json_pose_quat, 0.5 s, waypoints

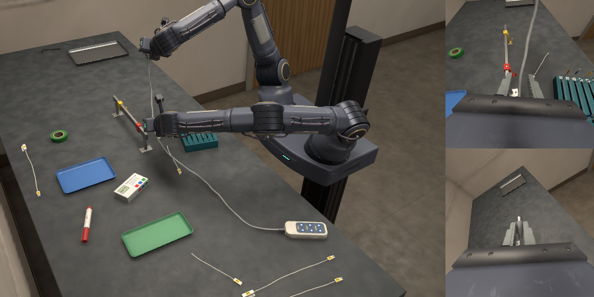R 470 -466 297, -4 -84 -53, -90 26 -34, 15. L 563 -262 117, -8 -84 -54, -98 17 -12, 33. Base. Camera 1055 897 990, -45 -64 -62, -83 55 3
{"right": {"position": [0.470, -0.466, 0.297], "rotation": [0.273, 0.462, -0.744, 0.398], "gripper": 0.015}, "left": {"position": [0.563, -0.262, 0.117], "rotation": [0.331, 0.543, -0.688, 0.349], "gripper": 0.033}, "base": [0.000, 0.000, 0.000]}

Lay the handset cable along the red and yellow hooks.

{"right": {"gripper": 0.000}, "left": {"position": [0.563, -0.262, 0.118], "rotation": [0.330, 0.547, -0.685, 0.350], "gripper": 0.000}}
